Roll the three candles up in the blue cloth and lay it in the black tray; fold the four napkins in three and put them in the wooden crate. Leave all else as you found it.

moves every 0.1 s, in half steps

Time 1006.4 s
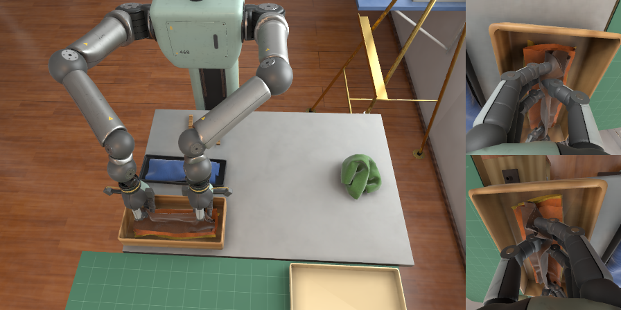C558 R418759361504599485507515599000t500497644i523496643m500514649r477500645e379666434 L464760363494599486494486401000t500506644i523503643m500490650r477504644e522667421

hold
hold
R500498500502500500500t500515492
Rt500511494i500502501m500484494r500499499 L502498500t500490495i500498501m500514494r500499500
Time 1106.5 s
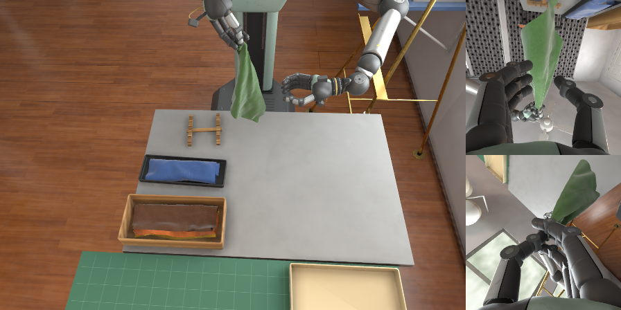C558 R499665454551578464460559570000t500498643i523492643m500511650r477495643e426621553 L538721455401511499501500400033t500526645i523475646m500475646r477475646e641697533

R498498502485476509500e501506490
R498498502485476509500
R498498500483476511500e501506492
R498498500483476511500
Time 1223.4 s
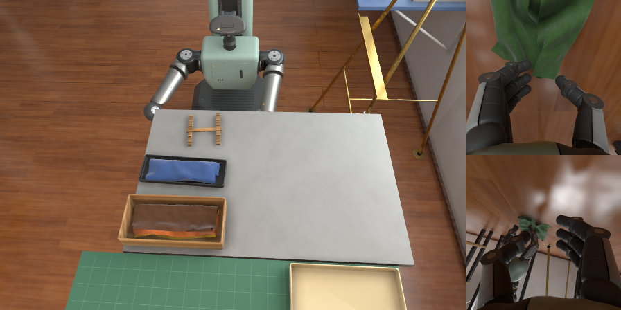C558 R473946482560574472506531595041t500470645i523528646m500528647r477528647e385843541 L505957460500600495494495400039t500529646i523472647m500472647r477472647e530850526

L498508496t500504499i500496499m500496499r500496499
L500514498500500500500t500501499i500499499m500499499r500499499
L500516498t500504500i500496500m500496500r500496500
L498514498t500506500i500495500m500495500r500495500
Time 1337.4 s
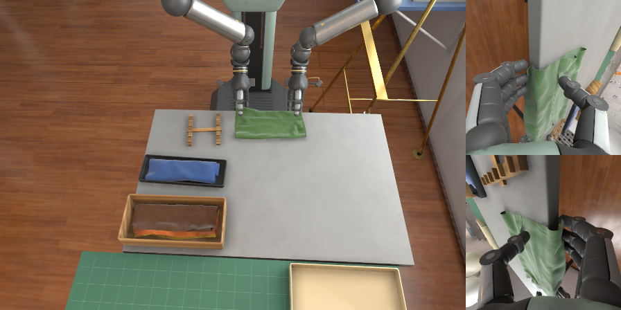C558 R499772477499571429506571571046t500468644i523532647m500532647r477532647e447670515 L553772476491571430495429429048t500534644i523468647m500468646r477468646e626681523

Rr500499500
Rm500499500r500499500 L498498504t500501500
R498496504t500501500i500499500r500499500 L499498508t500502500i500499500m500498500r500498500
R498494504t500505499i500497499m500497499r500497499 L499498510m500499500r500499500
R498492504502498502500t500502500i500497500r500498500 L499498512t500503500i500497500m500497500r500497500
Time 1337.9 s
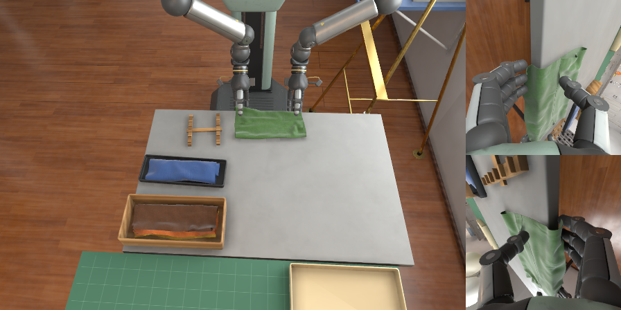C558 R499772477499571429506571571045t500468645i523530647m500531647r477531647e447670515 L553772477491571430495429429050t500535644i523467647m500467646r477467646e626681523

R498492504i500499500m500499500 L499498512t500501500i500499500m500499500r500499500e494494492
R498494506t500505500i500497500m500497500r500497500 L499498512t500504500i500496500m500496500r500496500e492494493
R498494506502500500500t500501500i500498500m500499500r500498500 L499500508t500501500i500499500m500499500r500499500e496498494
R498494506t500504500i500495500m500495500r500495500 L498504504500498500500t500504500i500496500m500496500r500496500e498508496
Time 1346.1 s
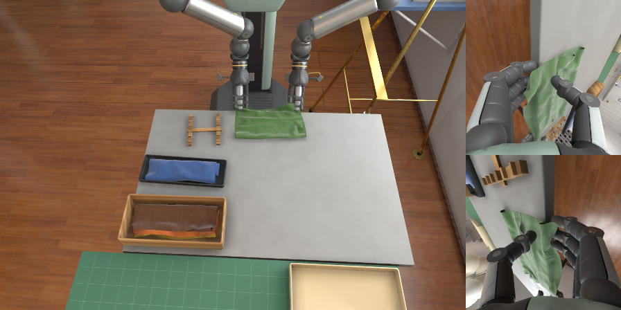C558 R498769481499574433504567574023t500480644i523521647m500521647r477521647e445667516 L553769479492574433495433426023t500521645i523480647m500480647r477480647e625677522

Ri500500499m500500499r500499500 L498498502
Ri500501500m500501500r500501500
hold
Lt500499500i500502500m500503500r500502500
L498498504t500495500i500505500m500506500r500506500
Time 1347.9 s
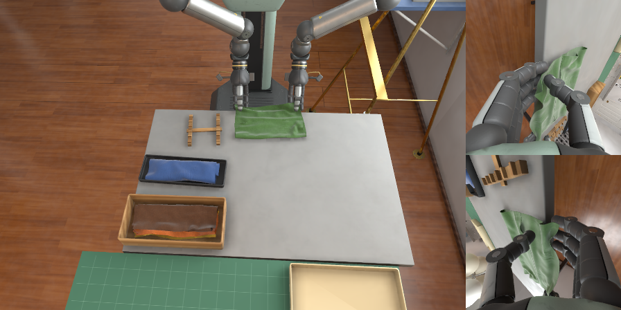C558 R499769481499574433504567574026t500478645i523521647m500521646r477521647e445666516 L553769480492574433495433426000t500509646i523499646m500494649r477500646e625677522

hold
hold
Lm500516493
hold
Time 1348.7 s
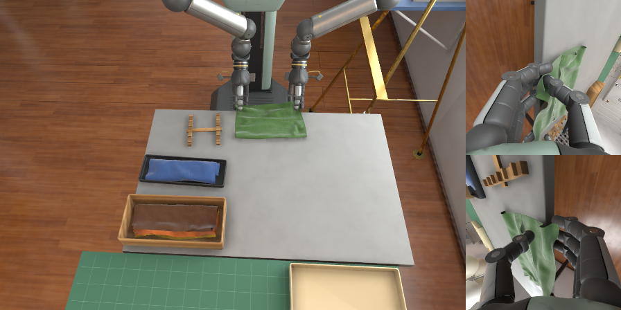C558 R499769481496574433504567574028t500476645i523522647m500522647r477522647e448666516 L553768481492574433495433426000t500507645i523504643m500493649r477506643e625677522

R500502502498504504500i500502500m500502500r500502500 L496492506
R498500500498504504500t500498500i500502500m500502500r500502500 L498490504
R500500500500504504500t500498500i500502500m500502500r500502500 L498490504
R500500502500504504500t500498500i500502500m500502500r500502500 L498490506
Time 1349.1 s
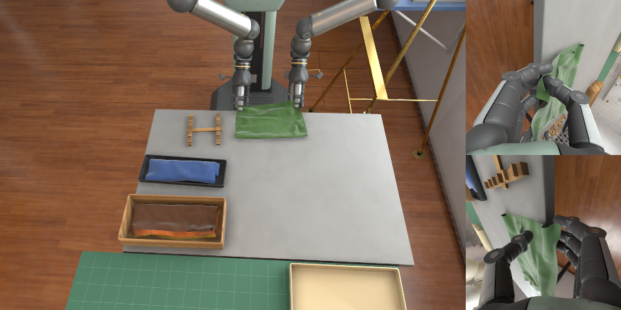C558 R499770481492574433504567574032t500474645i523524647m500524647r477524647e452667515 L553767481492574434495433426000t500507645i523504643m500493649r477506643e624676522

R500500502500504504500e522494501
R500500502e520490503 L498494504
Re508494501
hold
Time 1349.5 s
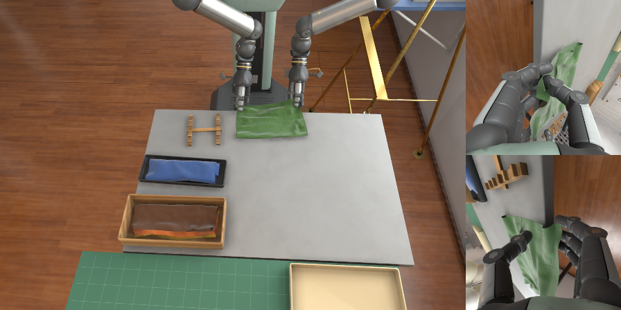C558 R499770481490574433504567574035t500473645i523525647m500525647r477525647e456666515 L553766482492574433495433426000t500507645i523504643m500493649r477506643e624675522

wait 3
Rr500499500
R498498504500498498500t500502500i500498500m500498500r500498500
R499496508500498496500t500504499r500498499
R499496508500498496500t500501500m500499500r500498500
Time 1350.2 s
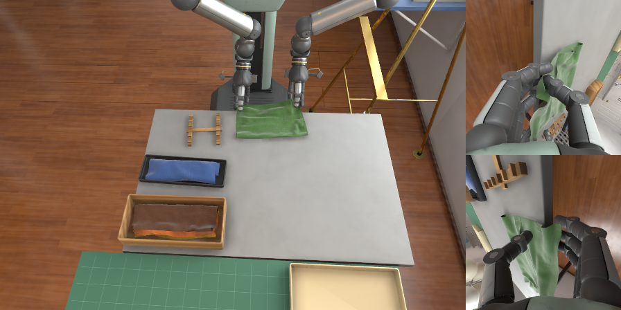C558 R499770481492574433505567574032t500474645i523524647m500524647r477524647e454665515 L553766482492574433495433426000t500507645i523504643m500493649r477506643e624675522

R499496508500496496500t500501500r500499500
R499496510500496494500t500505499i500497499m500497499r500497499
R499496510500496494500t500501500i500498500m500499500r500499500
R499496510500496496500t500503500i500497500m500496500r500497500
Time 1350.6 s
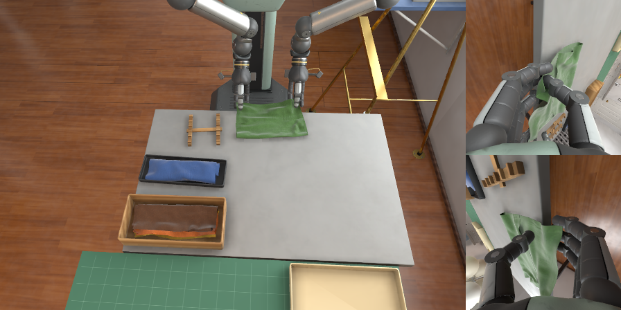C558 R499769483496574433505567574028t500477644i523522646m500522646r477522646e451665516 L553766482492574433495433426000t500507645i523504643m500493649r477506643e624675522

R499496508500496496500t500503500i500498500m500499500r500499500
Rt500500501i500499500
R498498504t500501500i500499500m500499500
Rt500506498i500496499m500496499r500497499
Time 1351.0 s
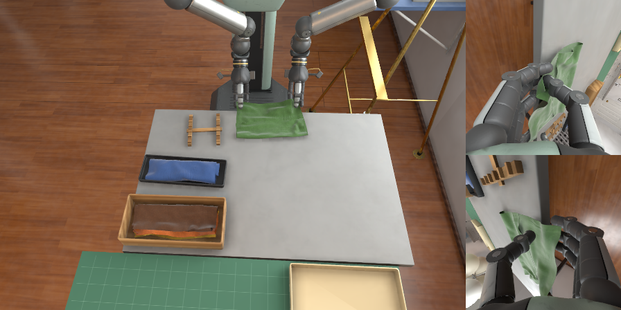C558 R499769484499574433505567574025t500478645i523520646m500521646r477521646e449665516 L553766482492574433495433426000t500507645i523504643m500493649r477506643e624675522

Rt500501500i500499500m500499500r500500501
Rt500502500i500499500r500499500
Rt500499501m500500501r500500501
Rt500503500i500496500m500496500r500496500
R498500504t500504500m500496500r500495500
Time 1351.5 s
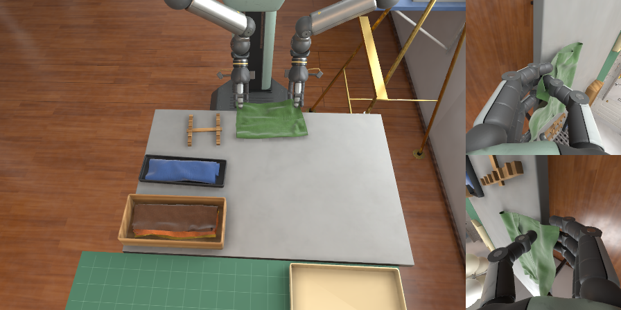C558 R499769484499574433505567574019t500481644i523517646m500518646r477518647e449665516 L553766482492574433495433426000t500507645i523504643m500493649r477506643e624675522

Ri500496500m500495500r500495500
R500502506t500504500i500496500m500496500r500495500
Rt500504500i500496500m500496500r500495500
R498500506i500496500m500495500r500495500
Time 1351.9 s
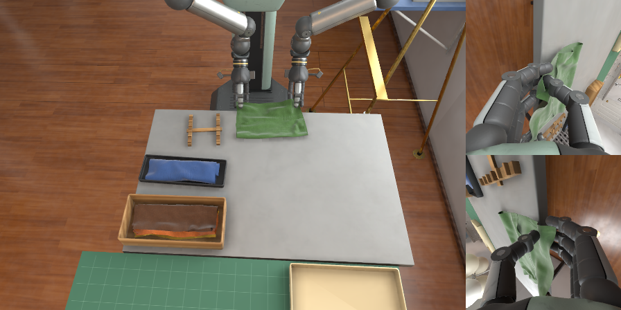C558 R499769484499574433505567574009t500486644i523512646m500513646r477512647e449665516 L553766482492574433495433426000t500507645i523504643m500493649r477506643e624675522

R498500506t500504500i500496500r500495500
Rt500504500i500496500m500495500r500495500
R500500504i500496500m500495500r500495500
Rt500504500i500495500m500495500r500495500
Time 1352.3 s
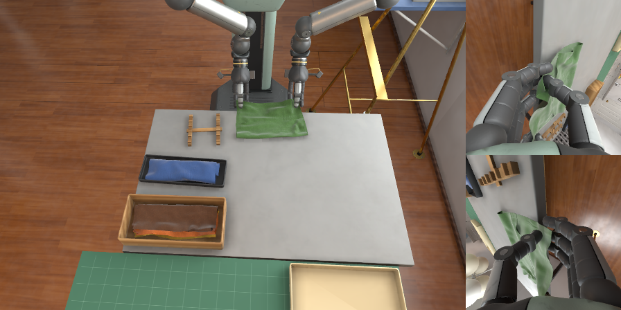C558 R499770485499574433505567574000t500490644i523508646m500508647r477507647e450665516 L553766482492574433495433426000t500507645i523504643m500493649r477506643e624675522

Rt500504501i500495500m500495500r500495500
Rt500504500i500495500m500494500r500495500
Rt500506500i500495500m500493499r500495500
Rt500507499i500496500
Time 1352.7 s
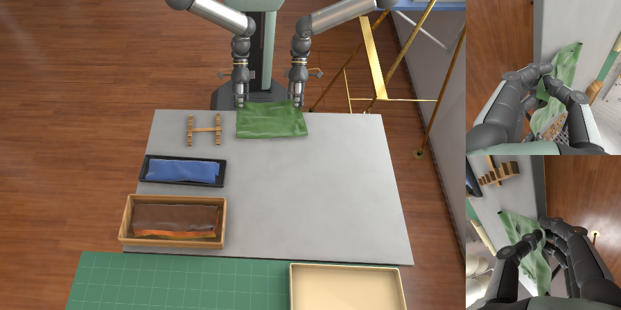C558 R499770485499574433505567574000t500490647i523502647m500507649r477501647e450665516 L553766482492574433495433426000t500507645i523504643m500493649r477506643e624675522

Rt500509496i500497499m500493497r500497498
Rt500515493i500494497m500488495r500493497
Rt500520489i500492496m500485493r500492496
Rt500519490
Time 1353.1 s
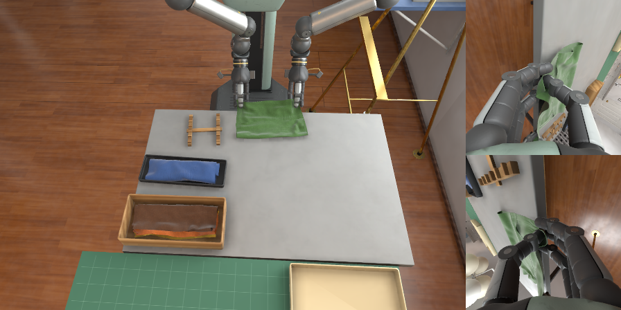C558 R499770485499574433505567574000t500495645i523495644m500509649r477494644e450665516 L553766482492574433495433426000t500507645i523504643m500493649r477506643e624675522

hold
R498498502m500483493
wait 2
R498496500
R498494500 L500496500
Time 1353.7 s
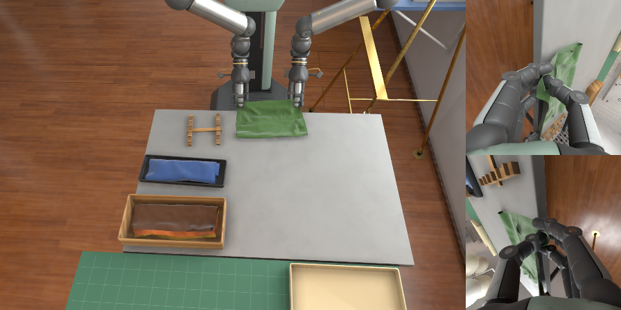C558 R499769485499574433505567574000t500496644i523493643m500510649r477493643e450665516 L553766482492574434495433426000t500507645i523504643m500493649r477506643e624675522

R500490500502500498500 L500494500502500502500
R500486498 L500494500
R498484496502498500500 L500494500
R498484496 L500492498502500500500
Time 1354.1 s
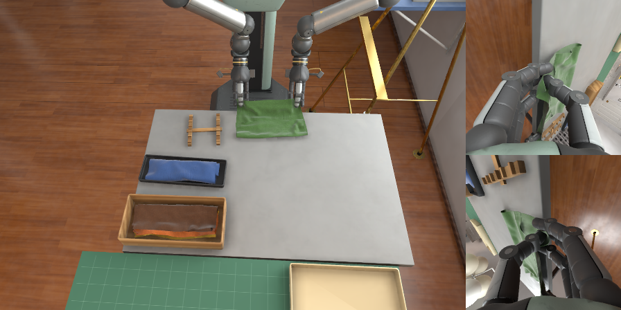C558 R499767484500575434505566575000t500496644i523493643m500510649r477493643e447663516 L554765481492575434495434425000t500507645i523504643m500493649r477506643e625675523

R498484496502500500500 L500492498502500502500
R498484496 L500492498502502502500
R498482494502500500500 L502492498
R498482492 L502490496502500500500
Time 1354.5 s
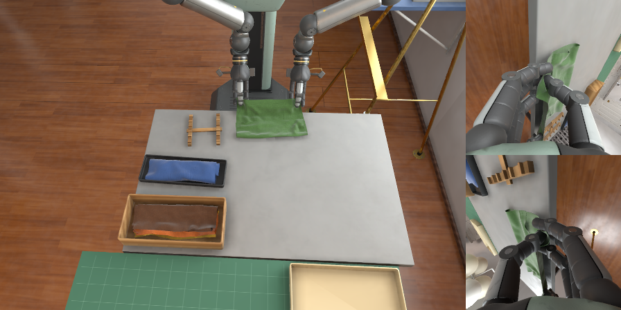C558 R499763482500576435505565576000t500496644i523493643m500510649r477493643e445661518 L554764480491576436495435424000t500507645i523504643m500493649r477506643e628674525

R497482490506500498500 L500490494506500502500
R497482488510500497500 L499488492510502501500
R497482486510500497500 L501486492510502501500
R499482486510500497500e479488509 L501486490510502503500
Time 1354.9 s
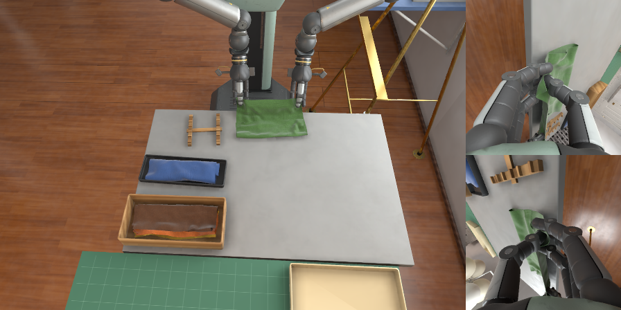C558 R499760479501580440506559580000t500496644i523493643m500510649r477493643e439659519 L554762478489580441495440420000t500507645i523504643m500493649r477506643e630673527

R499480484510498499500 L501486490510502503500
R497480484510498499500 L501486490510502501500
R497482482510500497500 L499486488510502501500
R497482482510500497500 L499488486512502503500
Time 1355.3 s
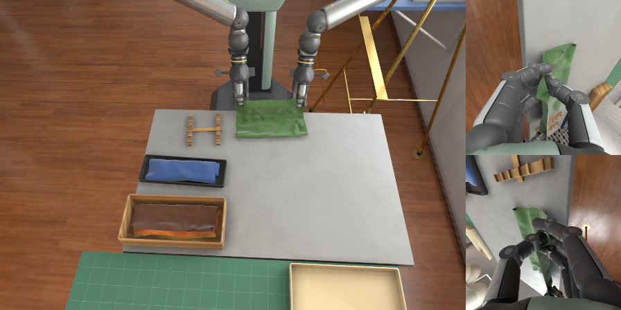C558 R499756475502585447506553585000t500496644i523493643m500510649r477493643e436656521 L554759475487584448495447415000t500507645i523504643m500492649r477506643e631671529

R497484480512500497500 L501490486512502503500
R499486480514500497500 L501488486512502503500
R499490478514500499500 L501490484514500503500
R497490478514500499500 L501492484514500501500t500484492
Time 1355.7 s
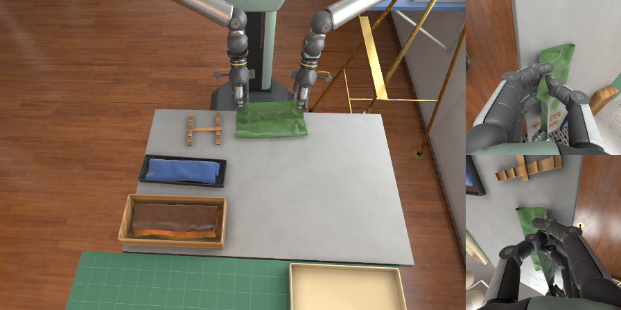C558 R499754471503590456506544590000t500496644i523493643m500510650r477493643e433656522 L555758472484589457495456410000t500507645i523504643m500492649r477505643e631670529

R496490476514500497500 L499494484514502501500e490490493
R494492476512500497500 L499492484512502503500e488490493
R495494478512500497500 L501494484514502503500
R497496478514500497500 L501496484514502501500
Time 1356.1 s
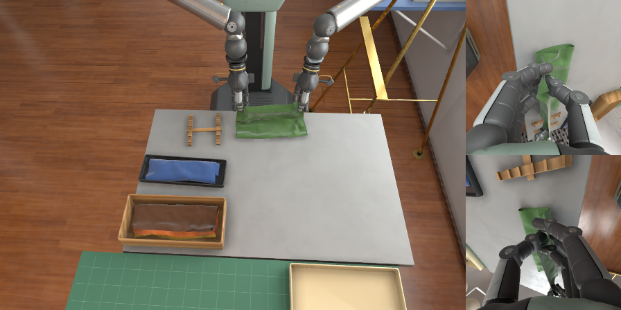C558 R498753466505594465506535594000t500496644i523493643m500510650r477494644e433657522 L555757468482593467494465406000t500507645i523504643m500492649r477505643e629668528

R498498476516500497500 L501498482514500501500
R496500476516500497500 L499498482514500501500
R496502476514500499500 L499500482516500501500
R496504476514500499500 L499502482516500501500
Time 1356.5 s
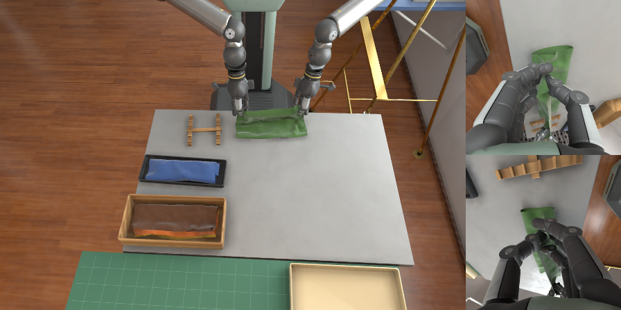C558 R498753460507597476506524597000t500496644i523493643m500510650r477494644e437659520 L555757464481596478494477403000t500506645i523504643m500492649r477505643e625668525

R497506478516500497500 L501502484514500501500
R495506480516500497500 L499502484514500501500
R495506480514500499500 L499502486514500501500
R497508482512500499500 L499504488514500501500
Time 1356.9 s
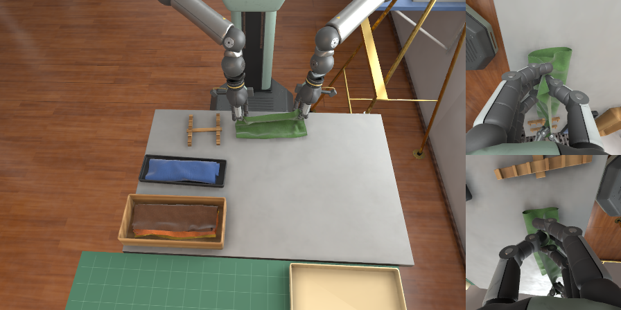C558 R498755455508599487506512599000t500496644i523493643m500510650r477494644e442662518 L554758460480597489494487401000t500506645i523504643m500492649r477505644e620668521

R497510484512500499500 L499504488514500499500
R495512484512502499500 L499504488512500499500
R497512484512502499500 L499506490512500499500
R497512486512500499500 L499508492512500499500
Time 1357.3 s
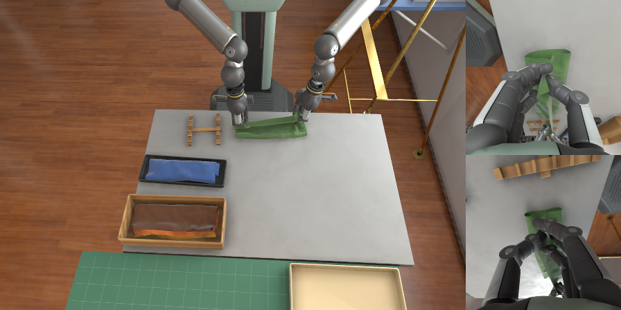C558 R498758452509600497506502600000t500497644i523493643m500510650r477495644e450665516 L554760458480598499494497400000t500506645i523504643m500492649r477505644e613669517

R497512488512500499500 L501506492512500499500
R497508490510500499500 L500504494510500499500
R498506492508500499500 L500502496506500498500
R498504496 L500500498504498498500
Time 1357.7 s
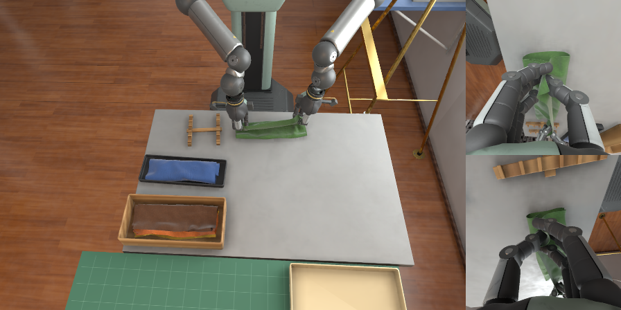C558 R498760449510599504506495600000t500497644i523493643m500510650r477495644e459669514 L554761456481598505493504400000t500506645i523504643m500492649r477505644e607669514

hold
R496500502 L500498502502500500500
hold
hold
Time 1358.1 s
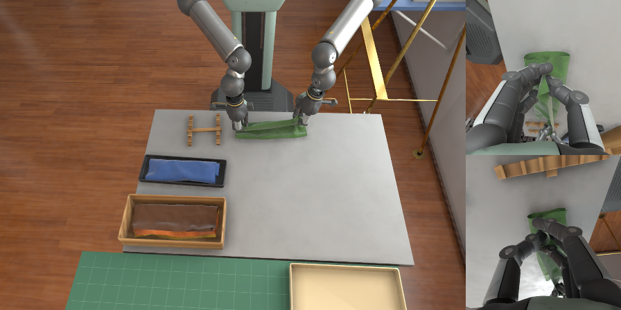C558 R497760449510599504506495600000t500497644i523493643m500510650r477495644e460670514 L554761456481598507494505400000t500506645i523504643m500492649r477505644e606669513

R496500504502502500500 L500500502
L500502502
R498504506 L500502502500500498500
R496506506502500502500 L498502502502500498500
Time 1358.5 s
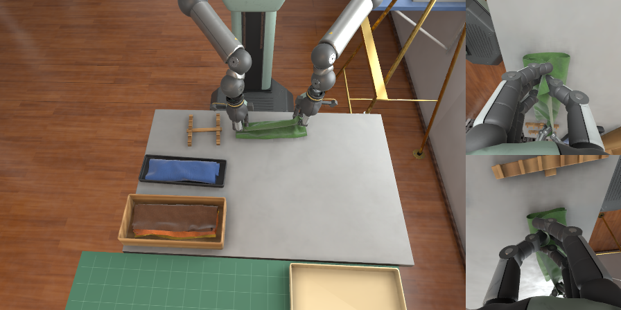C558 R498761449510599505506494600000t500497644i523493643m500510650r477495644e461671514 L554762456481598507494506400000t500506645i523504643m500492649r477505644e605670513

R496508506504500502500 L498504502502500498500
R498506506504502500500 L498504502502500498500
R498506506502502500500 L498504500502500498500
R496504504t500513493i500501500 L498502500502500498500t500485492r500501499
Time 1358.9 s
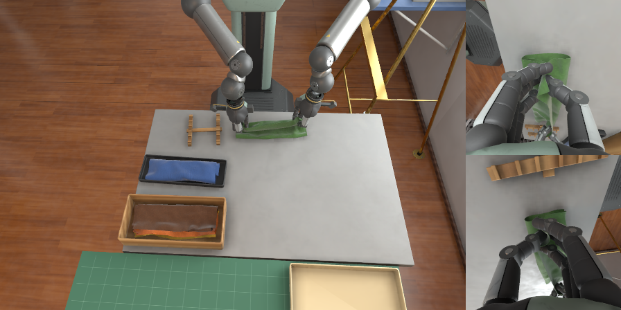C558 R498763449509599508507491599000t500497644i523493643m500510650r477495644e463672514 L554763455483598509494508401000t500506645i523504643m500492649r477505644e603670512

R496504502t500508495i500505501m500486494r500502500 L498500498t500490494i500496501m500512494r500497500
R498502498t500503499i500508503m500490496r500506502 L498500498500500496500t500495498i500494503m500507496r500494502
R498500498500500502500t500495501i500513504m500497497r500512503 L500500498t500504500i500488504m500500497r500488503
R498500498t500497501i500508503m500494497r500509502 L500498496498500498500t500502501i500492503m500503498r500491503
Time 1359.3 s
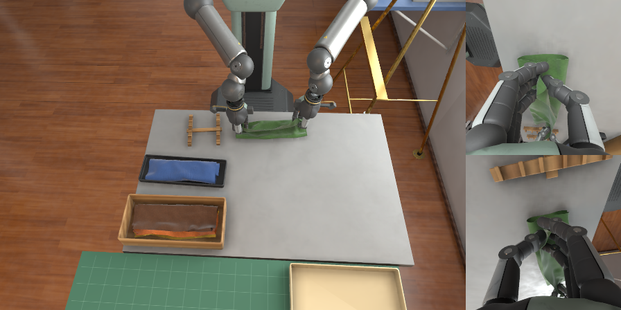C558 R497763448508599508507491599000t500494644i523503646m500511649r477502646e465674514 L554764454485598509494508401000t500507644i523497646m500491648r477497646e601670511

R500500498t500493501i500508502m500497496r500508501 L498498496498500498500t500506501i500490502m500500498r500491502
R500500498t500496500i500503500m500495496r500503500 L498498496t500504501i500496501m500501498r500497501
R498502500498500500500t500493500i500505500m500499497r500505500 L498500496500502498500t500507500i500495500m500497498r500495500
R498502500t500496500i500502500m500499498r500502500 L498500496498500496500t500501500i500499500m500499500r500499500
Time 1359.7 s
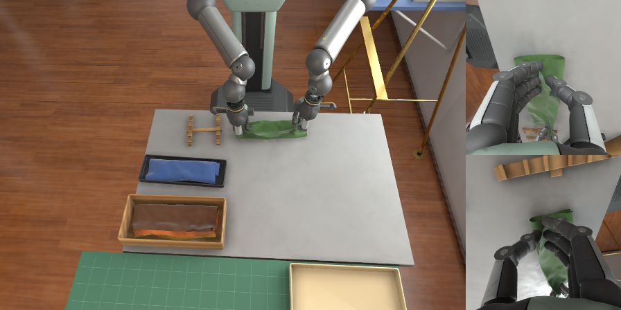C558 R497764447508599507507492599001t500488645i523508646m500507645r477508646e468675514 L554764453486599508493508401004t500513645i523490647m500491646r477490647e599670511

R498500498t500494500i500505500m500504499r500505500 L496498496498500496500t500503500i500496500m500496501r500496500
R498500498t500498500i500503500m500504501r500503500 L496498496t500501500i500498500m500498501r500498500
R498500498498500502500t500497500i500506500m500507502r500506500 L498498496498500498500t500504500i500495500m500495500r500495500
R498500498496500502500t500499500i500503500m500504502r500503500 L498500496t500501500i500499500m500499500r500499500
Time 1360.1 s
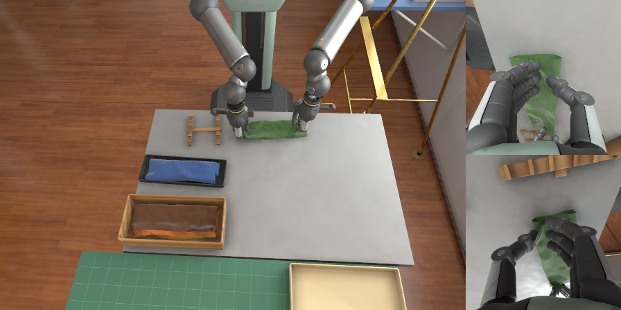C558 R497764446507600507507493599010t500485645i523513646m500512646r477513646e470676514 L553764452488599507494506400010t500515645i523487647m500487646r477487647e597670510

R500498496496500502500t500496500i500506500m500506501r500505500 L498498494496500498500t500504500i500497500m500496500r500496500
R500498494494500502500t500499500i500502500m500503500r500502500 L499498492494500496500t500501500i500499500m500499500r500499500
R500498494494500502500t500496500i500505500m500505500r500505500 L499496492494500496500t500504500i500496500m500496500r500496500
R498498496494500500500t500498500i500501500m500502500r500502500 L498496494494500496500t500501500i500499500m500499500r500499500
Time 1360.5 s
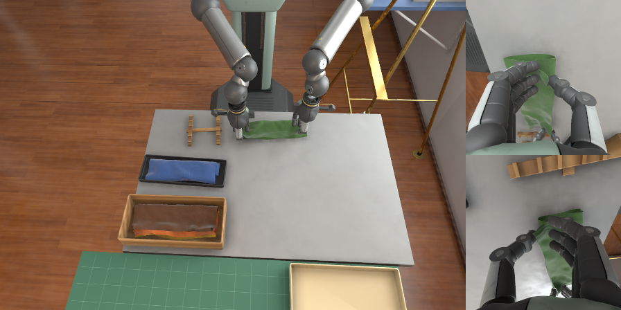C558 R498764443505600503507497600018t500482645i523517646m500517646r477517646e471676514 L553764449490599503494503400015t500517645i523484647m500484646r477484647e596670510

R500498496494500500500t500495500i500504500m500504500r500504500 L498496492494500496500t500504500i500496500m500496500r500496500
R498498494494500502500t500498500i500501500m500501500r500501500 L498498492494500498500t500501500i500499500m500499500r500499500
R500498494494500502500t500495500i500504500m500504500r500504500 L498498492494500498500t500504500i500496500m500496500r500496500
R500498494494500502500t500498500i500502500m500502500r500501500 L500498494494500496500t500501500i500499500m500499500r500499500
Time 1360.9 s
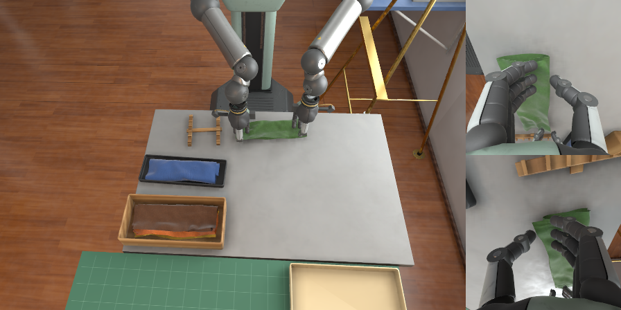C558 R498764441504600499507501600024t500478645i523520646m500520646r477520646e471676514 L553764447492600499494498400021t500520645i523481647m500482647r477481647e596670510

R500498496494500502500t500496500i500505500m500505500r500505500 L498496494494500496500t500504500i500496500m500496500r500496500
R498498496494500500500t500499500i500502500m500502500r500502500 L496496494494500498500t500501500i500499500m500499500r500499500
R498498498496500500500t500496500i500504500m500504500r500505500 L498498496496500498500t500504500i500496500m500496500r500496500
R498498500496500500500t500493500i500506500m500506500r500507500 L500498498498500498500t500507500i500494500m500494500r500494500
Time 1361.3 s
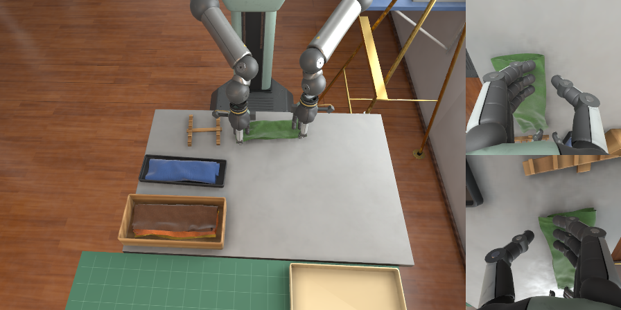C558 R498764439503600496507504600031t500475645i523524646m500524647r477524647e470676514 L553764445494600495494495400026t500523645i523478647m500479647r477478647e596669510

Rt500490500i500509500m500509500r500509500 Lt500510500i500491500m500491500r500491500
Rt500490500i500510500m500510500r500509500 L498498502498500500500t500511500i500489500m500489500r500489500
Lt500509500i500491500m500491500r500491500
hold
